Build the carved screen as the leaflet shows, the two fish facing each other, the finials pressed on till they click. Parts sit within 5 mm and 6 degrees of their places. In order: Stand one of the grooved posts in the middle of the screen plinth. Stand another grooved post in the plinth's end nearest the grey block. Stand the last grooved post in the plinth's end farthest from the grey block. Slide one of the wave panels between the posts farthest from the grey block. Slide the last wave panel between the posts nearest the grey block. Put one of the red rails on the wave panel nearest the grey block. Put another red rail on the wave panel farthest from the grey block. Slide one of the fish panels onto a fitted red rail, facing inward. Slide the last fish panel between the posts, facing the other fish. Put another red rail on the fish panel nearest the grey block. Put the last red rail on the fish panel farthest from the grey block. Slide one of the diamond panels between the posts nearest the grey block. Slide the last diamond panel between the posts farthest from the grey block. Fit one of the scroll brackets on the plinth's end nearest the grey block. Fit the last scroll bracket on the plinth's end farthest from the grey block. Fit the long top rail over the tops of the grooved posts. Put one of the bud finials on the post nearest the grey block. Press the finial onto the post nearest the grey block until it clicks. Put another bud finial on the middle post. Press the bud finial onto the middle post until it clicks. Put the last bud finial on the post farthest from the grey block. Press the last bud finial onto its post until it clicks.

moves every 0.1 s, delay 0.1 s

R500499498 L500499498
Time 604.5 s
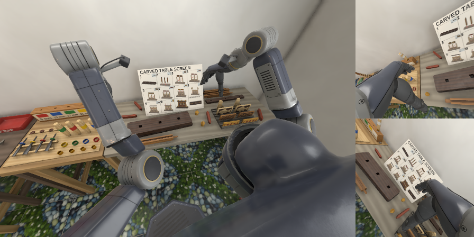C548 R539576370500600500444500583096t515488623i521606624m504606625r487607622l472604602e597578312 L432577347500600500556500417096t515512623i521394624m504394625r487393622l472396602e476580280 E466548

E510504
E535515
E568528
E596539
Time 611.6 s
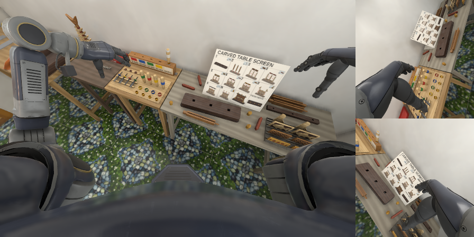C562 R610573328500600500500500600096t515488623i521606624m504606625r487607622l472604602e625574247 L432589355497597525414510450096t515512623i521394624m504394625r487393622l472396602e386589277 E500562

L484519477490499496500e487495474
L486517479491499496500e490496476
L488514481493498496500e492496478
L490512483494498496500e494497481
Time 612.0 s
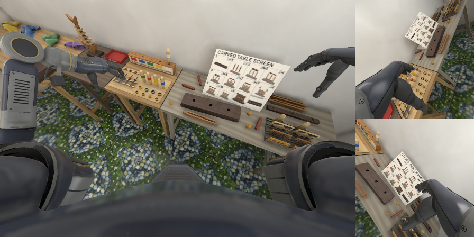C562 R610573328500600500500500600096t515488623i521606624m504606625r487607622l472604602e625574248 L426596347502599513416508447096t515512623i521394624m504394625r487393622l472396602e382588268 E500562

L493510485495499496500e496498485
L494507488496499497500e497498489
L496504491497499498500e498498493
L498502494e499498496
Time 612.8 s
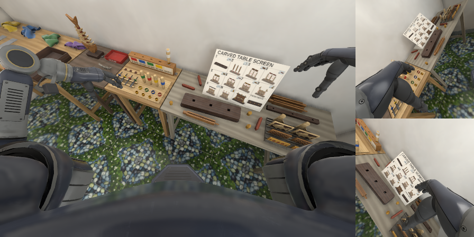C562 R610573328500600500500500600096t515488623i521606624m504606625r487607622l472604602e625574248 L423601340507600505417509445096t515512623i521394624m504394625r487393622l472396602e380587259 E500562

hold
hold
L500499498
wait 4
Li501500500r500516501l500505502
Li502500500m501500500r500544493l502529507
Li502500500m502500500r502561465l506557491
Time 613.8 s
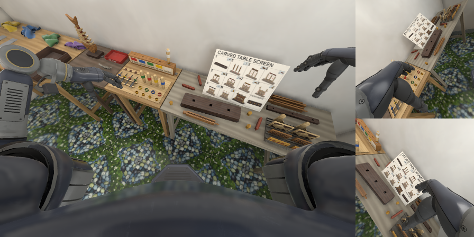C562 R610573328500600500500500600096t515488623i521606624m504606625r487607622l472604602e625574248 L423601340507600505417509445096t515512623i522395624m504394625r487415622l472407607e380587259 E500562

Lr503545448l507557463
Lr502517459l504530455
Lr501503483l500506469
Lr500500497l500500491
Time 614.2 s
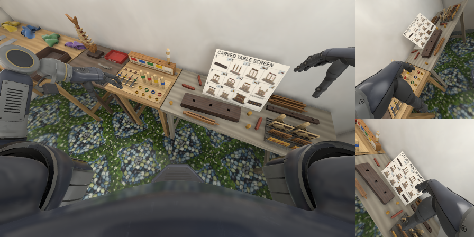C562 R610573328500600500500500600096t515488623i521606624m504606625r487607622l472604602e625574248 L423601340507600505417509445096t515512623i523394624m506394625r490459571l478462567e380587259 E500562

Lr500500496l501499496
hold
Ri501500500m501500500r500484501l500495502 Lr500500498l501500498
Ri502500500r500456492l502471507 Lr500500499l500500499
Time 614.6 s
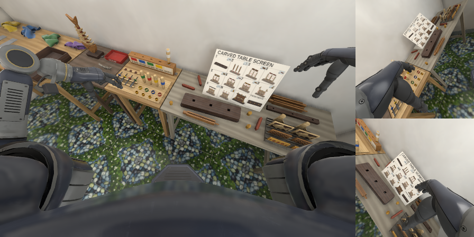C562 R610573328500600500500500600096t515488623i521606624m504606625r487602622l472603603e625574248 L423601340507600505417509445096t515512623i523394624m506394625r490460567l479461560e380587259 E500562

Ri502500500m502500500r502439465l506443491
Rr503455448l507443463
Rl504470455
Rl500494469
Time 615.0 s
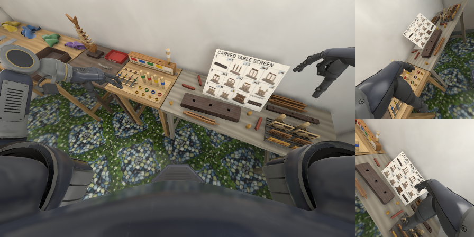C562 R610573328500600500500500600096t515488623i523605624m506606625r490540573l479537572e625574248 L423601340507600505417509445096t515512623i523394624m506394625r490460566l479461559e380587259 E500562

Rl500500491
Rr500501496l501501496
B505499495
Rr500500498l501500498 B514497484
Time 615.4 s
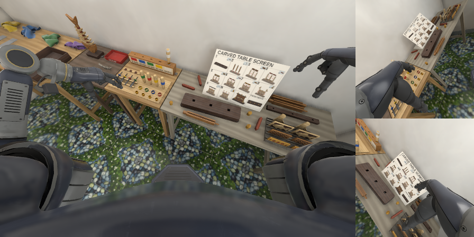C562 R610573328500600500500500600096t515488623i523606624m506606625r490540567l479539560e625574248 L423601340507600505417509445096t515512623i523394624m506394625r490460566l479461559e380587260 E500562

Rr500500499l500500499 B526495471
B536493459
B545490450
B550488444
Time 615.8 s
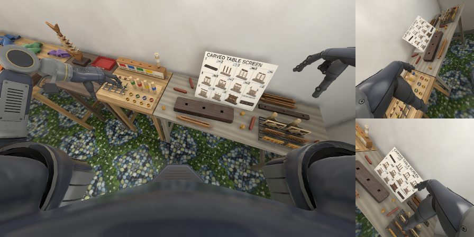C562 R610573329500600500500500600096t515488623i523606624m506606625r490540566l479539559e626574249 L424601340507600505417509445096t515512623i523394624m506394625r490460566l479461559e381587260 E500562

B553488441
B552488440
B550488443
B545489449
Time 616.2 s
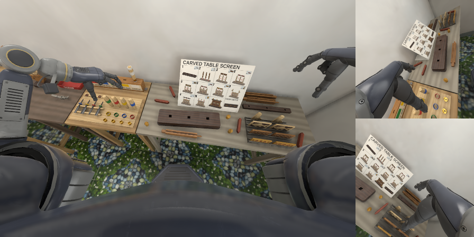C563 R610573328500600500500500600096t515488623i523606624m506606625r490540566l479539559e625574247 L423601340507600505417508445096t515512623i523394624m506394625r490460566l479461559e380586259 E500562

B537492458
B527494469
B516497481
hold
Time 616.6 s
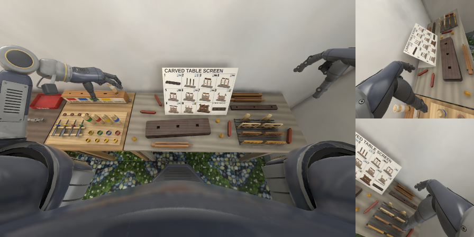C563 R610573327500600500500500600096t515488623i523606624m506606625r490540566l479539559e624574245 L423601339507600504417508445096t515512623i523394624m506394625r490460566l479461559e379586257 E500562

hold
hold
L499500500
hold
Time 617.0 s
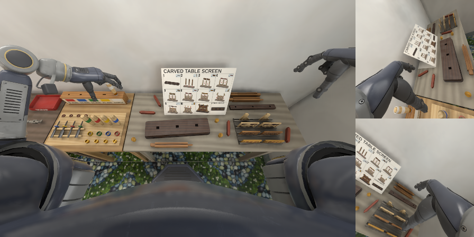C562 R610573328500600500500500600096t515488623i523606624m506606625r490540566l479539559e625574248 L423601340507600505417509445096t515512623i523394624m506394625r490460566l479461559e380587260 E500562

hold
hold
hold
hold
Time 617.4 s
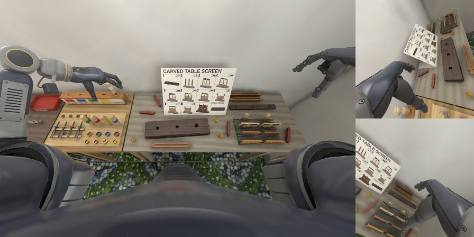C562 R610573328500600500500500600096t515488623i523606624m506606625r490540566l479539559e625574247 L423601340507600505417508445096t515512623i523394624m506394625r490460566l479461559e380586259 E500562

hold
R501520512502500502500t500505501i500491501m500494500
R502540525504501504500t500512501i500485501m500488500
R503548529505501505500t500512501i500487500m500488500
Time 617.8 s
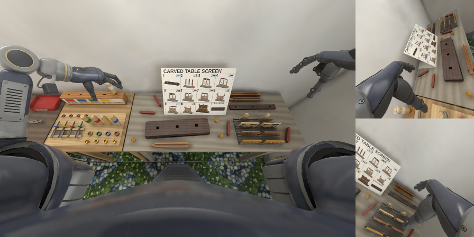C562 R610581334497600503501498600089t515494624i523596626m506600625r490540566l479539559e623581249 L423601340507600505417509445096t515512623i523394624m506394625r490460566l479461559e380587259 E500562

R504547528505501504500t500513500i501489500m500488500e485533502
R503547527505500504500t500512500i501488500m500488500e484530502
R502546527506500504500t500512500i500488500m500488500e483530503
R502547527506501504500t500512500i500488500m500488500e482528505
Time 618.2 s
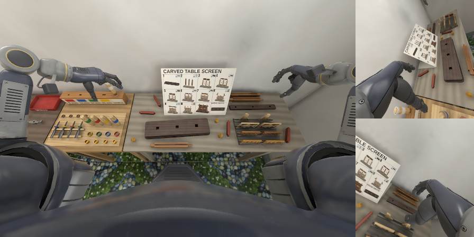C562 R611600345491599509502492600061t515508624i524582625m506586625r490540566l479539559e618592250 L423601340507600505417509445096t515512623i523394624m506394625r490460566l479461559e380587259 E500562

R503547528505501504500t500511500i500495500m500488500e482525507
R503547528505501505500t500509500i500495500m500495500e482522509
R503547528506501505500t500502500i500497500m500495500e483520510
R503547528506501504500t500503500i500497500e485517511
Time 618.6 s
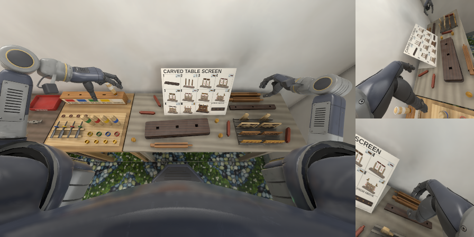C562 R612623359483597517504483599037t515521624i524572625m506574625r490540566l479539559e608605254 L423601340507600505417509445096t515512623i523394624m506394625r490460566l479461559e380587259 E500562

R503547528505501504500t500507499i499496499m500495499r500500499e486513514
R503547528505501504500t500502500i500499500m500499500r499500500e487510517
R504547528506501504500r499500500e487508520
R504547528506501504500r500500501e488505524
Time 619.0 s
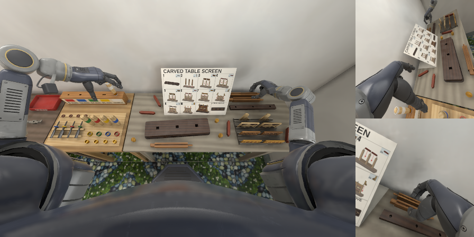C562 R613641371477595523506478597031t515524624i524570625m506570625r490540566l479539559e604608259 L423601340507600505417509445096t515512623i523394624m506394625r490460566l479461559e380586259 E500562

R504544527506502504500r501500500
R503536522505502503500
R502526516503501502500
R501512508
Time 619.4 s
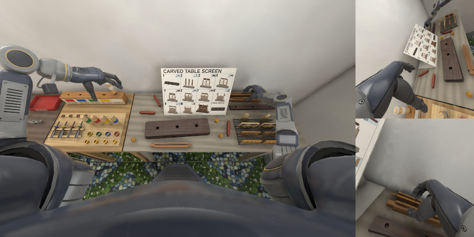C562 R614660382472591530509472595033t515523624i524570625m506571625r491540566l479539559e598610272 L423601340507600505417509445096t515512623i523394624m506394625r490460566l479461559e380587259 E500562

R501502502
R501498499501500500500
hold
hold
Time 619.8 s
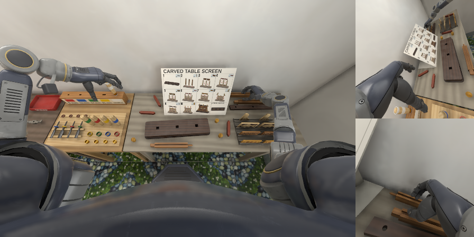C562 R615661383472591531509471595033t515523624i524570625m506571625r491540566l479539559e598610273 L423601340507600505417509445096t515512623i523394624m506394625r490460566l479461559e380587259 E500562

hold
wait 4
R508505494493503500500
R516512490487506500500
R516514491489505499500
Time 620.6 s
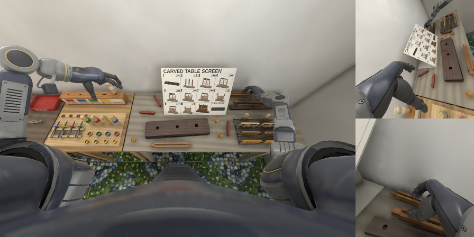C562 R617663381473593525512477597033t515523624i524570625m506571625r491540566l479539559e600608274 L423601340507600505417509445096t515512623i523394624m506394625r490460566l479461559e380587259 E500562

R509515494493503499500
R504513497
R501509499
R500504501500500500500
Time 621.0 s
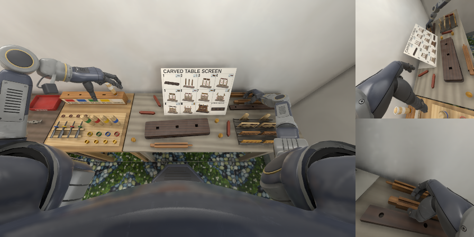C562 R620669379474595518515486598033t515523624i524570625m506571625r491540566l479539559e600606277 L423601340507600505417509445096t515512623i523394624m506394625r490460566l479461559e380587259 E500562

R500501502
R500499504
R499499506
R500500506
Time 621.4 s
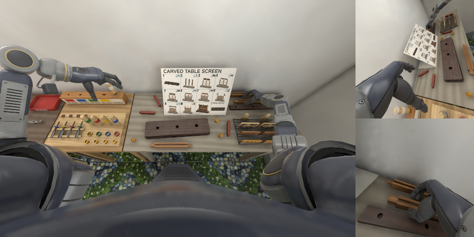C562 R621670381474595517515486598033t515523624i524570625m506571625r491540566l479539559e599605279 L423601340507600505417509445096t515512623i523394624m506394625r490460566l479461559e380587259 E500562

R500500504
hold
hold
R500499499
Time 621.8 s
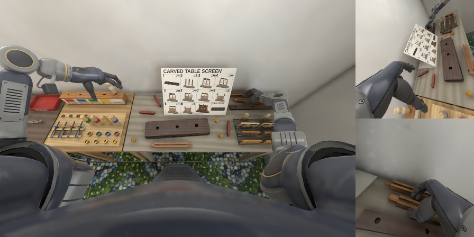C562 R621670383474595518515486598033t515523624i524570625m506571625r491540566l479539559e599604281 L423601340507600505417509445096t515512623i523394624m506394625r490460566l479461559e380587259 E500562

hold
R500500499t500505500i500496500m500496500
R500504498500498500500i500495500m500495500
R499508496500496500500t500505500i500495500m500495500
R499506497500497500500t500505500i500495500m500495500
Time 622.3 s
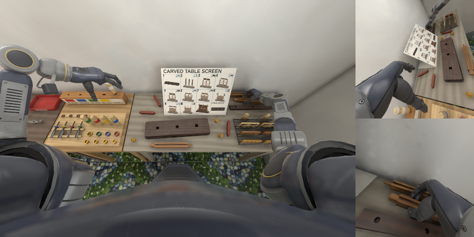C562 R621671383474595517514486598027t515526625i524567625m506568625r491540566l479539559e599604283 L423601340507600505417509445096t515512623i523394624m506394625r490460566l479461559e380587259 E500562

Rt500501500i500499500m500499500
Rt500508498i499496499m500497498r499500499l500500499
Rt501516495i499493498m500494497r500500497l500500497
Rt502519494i499491497m500491496r500500497l501500497
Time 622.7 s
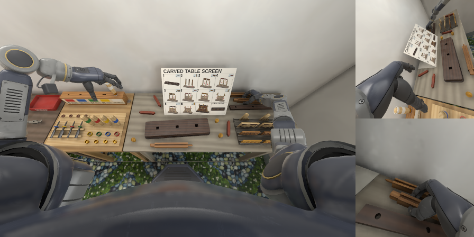C562 R621673382473595516512486598022t515529624i524565626m506566625r490540565l479539558e598603284 L423601340507600505417509445096t515512623i523394624m506394625r490460566l479461559e380587259 E500562

Rr500500497
R500497498t501518495i498489497m499490497r500500497l501501498
R500488498500500499500r500500497l500500498
R500477497500500498500t502518494r500500497l500500498
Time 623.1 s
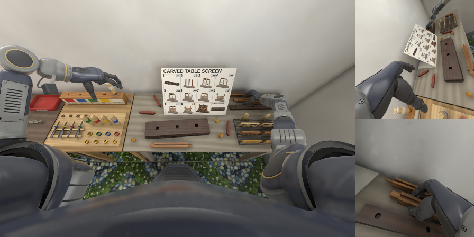C562 R621671382474595516512486598021t515528624i524564625m506565625r490540561l479540555e599604282 L423601340507600505417509445096t515512623i523394624m506394625r490460566l479461559e380587259 E500562

R499472492499500493500t502519494i499491497r500500497l500500498e514502475
R498471487499499488500e515502469
R497471484499499485500r500501498l500501498e513502469
R497470483499499483500
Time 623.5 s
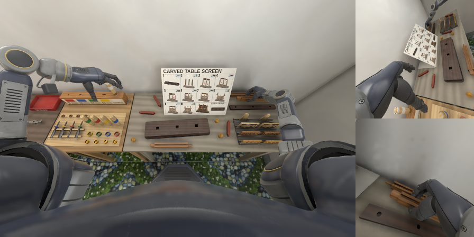C562 R621659377490598515509486599021t515528624i524564625m506565625r491540558l479540553e604605270 L423601340507600505417509445096t515512623i523394624m506394625r490460566l479461559e380587259 E500562

R497471483499499482500
R496472483499499482500m500491496r499501499l500501499
R492474482499499483500
R488477482499499483500
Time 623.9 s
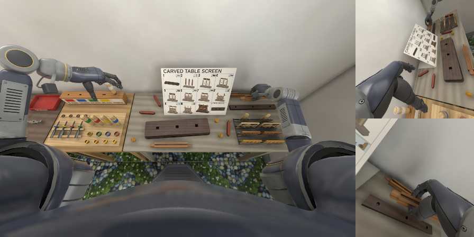C562 R620647370516598513504486599021t515528624i524564625m506564625r490541557l478541551e606607259 L423601340507600505417509445096t515512623i523394624m506394625r490460566l479461559e380586259 E500562

R483481483499499484500r500502499
R477484483499499485500
R471487484499499486500
R465490484499500486500e487511495
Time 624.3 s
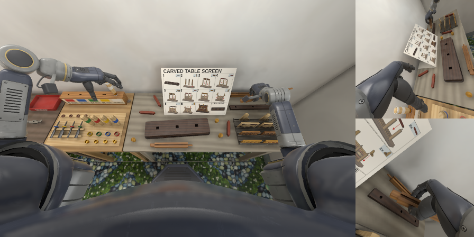C562 R611640363538592513499487599021t515528624i524564625m506564625r490543556l478542551e602612254 L423601340507600505417509445096t515512623i523394624m506394625r490460566l479461559e380586259 E500562

R459494484499500487500
R454497484499499488500
R451499484499499489500
R449500484499500489500e480513507
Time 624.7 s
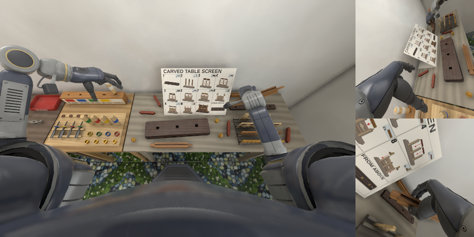C562 R592639356553584512496488599021t515528624i524564625m506564625r490543556l478542551e593618253 L423601340507600505417509445096t515512623i523394624m506394625r490460566l479461559e380587259 E500562

R448501484499500489500e482510511
R449501484499500489500e482509514
R449500484499500490500e480508517
R449500484499500490500e478507521
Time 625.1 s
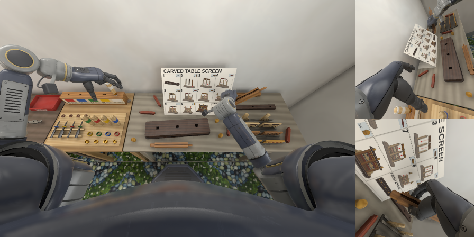C562 R570638349566574511495490599021t515528624i524564625m506564625r490543556l478542551e585622259 L423601340507600505417509445096t515512623i523394624m506394625r490460566l479461559e380586259 E500562

R449501484499500489500e477505524
R449502484499499489500e475503527
R449501484499499489500e474501531
R449501484499500489500e471498536
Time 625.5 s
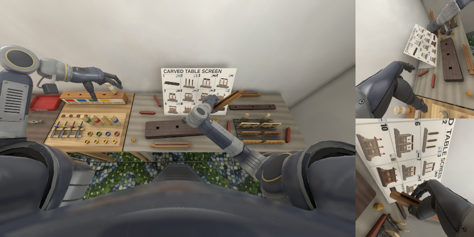C562 R548639343577562511492492599021t515528624i524564625m506564625r490543556l478542551e574624270 L423601340507600505417509445096t515512623i523394624m506394625r490460566l479461559e380587259 E500562

R448501484499500490500e467494538
R449501484499499490500e461493533
R453501486499499491500e456500512
R459501487499499492500e453507492
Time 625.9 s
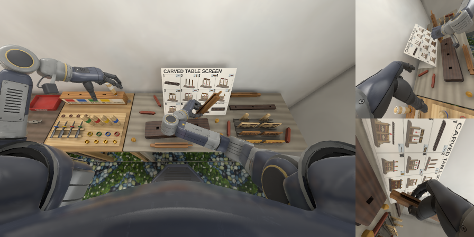C562 R529638337585551510492494599021t515528624i524564625m506564625r490543556l478542551e563622281 L423601340507600505417509445096t515512623i523394624m506394625r490460566l479461559e380586259 E500562

R462502486499499492500e455507484
R462504487500499492500e455503484
R461506488500499492500e455498485
R459508487499499491500e454494487
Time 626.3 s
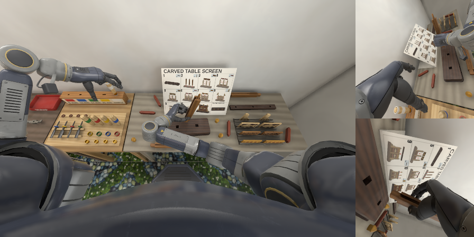C562 R510640332592539510491497600021t515528624i524564625m506564625r490543556l478542551e538624275 L424601340507600505417509445096t515512623i523394624m506394625r490460566l479461559e381586259 E500562

R461510487499499491500e456491490
R475516490500499493500e470492493
R491520495500499496500
R500514498
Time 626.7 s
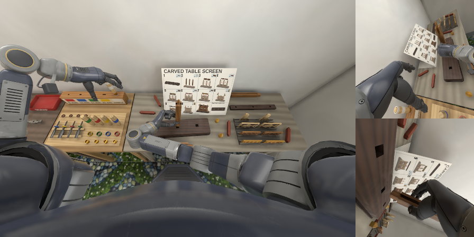C562 R499646328595528511490498599021t515528624i524564625m506564625r490543556l478542551e525621272 L424601340507600505417509445096t515512623i523394624m506394625r490460566l479461559e381586259 E500562

R502504499500500500500
hold
R500499499
hold
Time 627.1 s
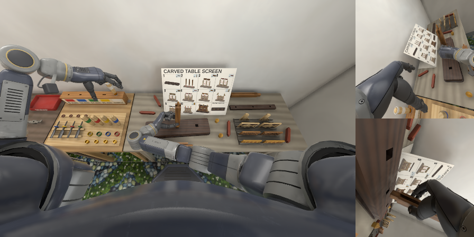C562 R498648328595528510490499599021t515528624i524564625m506564625r490543556l478542551e525621272 L424601340507600505417509445096t515512623i523394624m506394625r490460566l479461559e381587259 E500562

R501500499500499500500
R501501499500498500500
R500503499501496499500t500519494m500492497
R500504499501495499500
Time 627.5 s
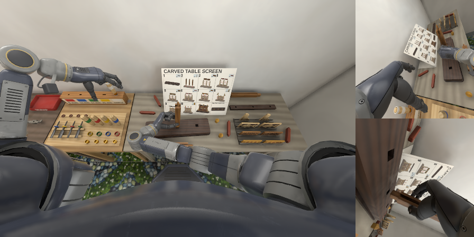C562 R498648328595527514486498599021t515528624i524564625m506564625r490543556l478542551e526621271 L424601340507600505417509445096t515512623i523394624m506394625r490460566l479461559e381587259 E500562

R501505499501496499500
R501506499500498500500
R501507499500499500500
R501508499
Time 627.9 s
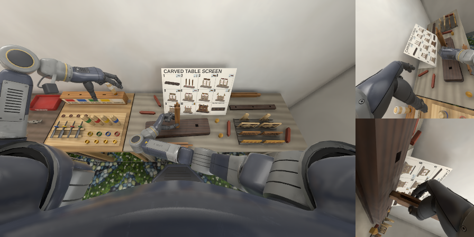C562 R498651328595526518482498598021t515529624i524564625m506565625r490543556l478542551e527622271 L424601340507600505417509445096t515512623i523394624m506394625r490460566l479461559e381587259 E500562

R501509499
R501510499
R501510499
R501508499
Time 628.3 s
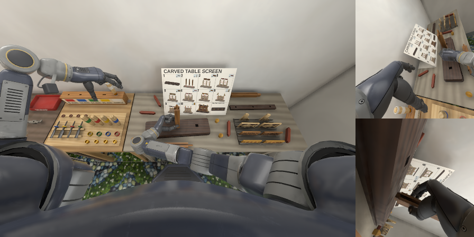C562 R498656328595526518482498598021t515529624i524564625m506565625r490543556l478542551e526621271 L424601340507600505417509445096t515512623i523394624m506394625r490460566l479461559e381587259 E500562

R501506499
hold
R500500499
hold
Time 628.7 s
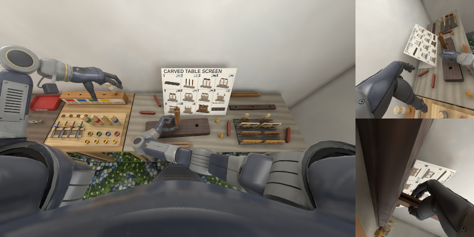C562 R498657328595526518482498598021t515529624i524564625m506565625r490543556l478542551e525621271 L424601340507600505417509445096t515512623i523394624m506394625r490460566l479461559e381587259 E500562

R501500499
Rt501515496i499493499m500493498
Rt500505499i500498499m500498499
Rt500499500i500501500m500501500
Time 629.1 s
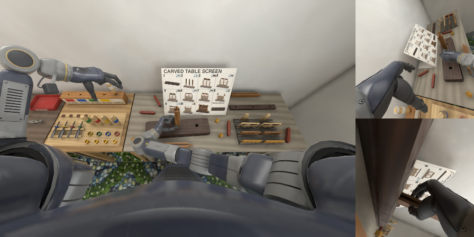C562 R498657328595526518482498598022t514528624i524565625m506565625r490543556l478542551e525621271 L424601340507600505417509445096t515512623i523394624m506394625r490460566l479461559e381587259 E500562

Rt500498500i500502500m500502500
Rt500497500i500503500m500503500
Rt500496500i500504500m500504500
Rt500494500i500506500m500506500r500498504l500500503
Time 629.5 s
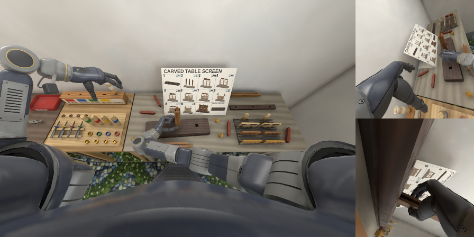C562 R498658328595526518482498598027t514525625i524568625m506568625r490543556l478542551e525621271 L424601340507600505417509445096t515512623i523394624m506394625r490460566l479461559e381587259 E500562

Rr500499503l500499503
Rt501498500r500498507l501498506
Rm500501500r500499505l500499503
Rr500500504l500500503
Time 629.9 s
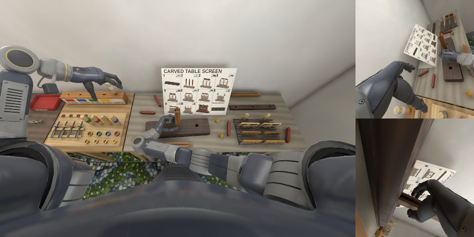C562 R498658328595526518482498598037t515520625i524573625m506573625r490540563l478540556e525621271 L424601340507600505417509445096t515512623i523394624m506394625r490460566l479461559e381587259 E500562

R501499499r500500502l500500502
R498498498r500500502
R483494496
R468489494l501500501
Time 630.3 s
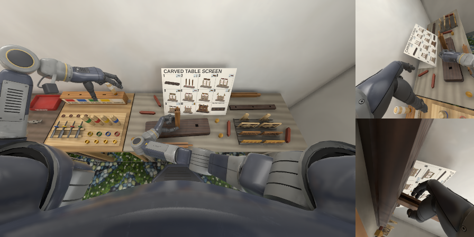C562 R497657328595526518482498598037t515520625i524573625m506573625r490541565l478540558e525621271 L424601340507600505417509445096t515512623i523394624m506394625r490460566l479461559e381587259 E500562

R468480493500500502500
R477472494501499504500t500501500l501499501
R489461497501499507500t500506499i500497499m500497499l500499500
R497451498501499509500t500502500i500498500m500498500
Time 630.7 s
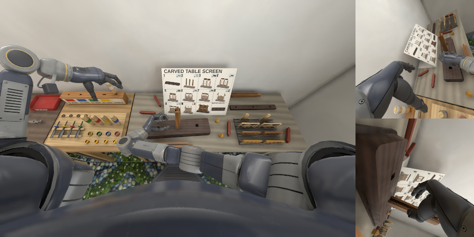C562 R484645326593532519481496598035t515522624i524572625m506572625r490541566l479539559e516616272 L424601340507600505417509445096t515512623i523394624m506394625r490460566l479461559e381587259 E500562

R501447498501498510500t500506499i500497500m500497499e507506497
R501445499502498510500t500499500i500501500m500501500e501504491
R504446500502499510500i500501500m500500501e497501493
R507448501502499509500i500501500e496499496
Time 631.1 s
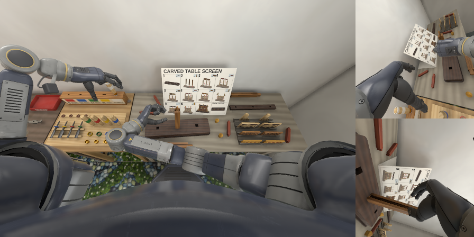C562 R484622326586546522480491598032t515524624i524571625m506571625r490541566l479539559e518618270 L424601340507600505417509445096t515512623i523394624m506394625r490460566l479461559e381587259 E500562

R513454503502499509500e497500495
R519461506502499508500e499502492
R527469509501499507500m500500499e502504490
R533476512501499506500e505506491
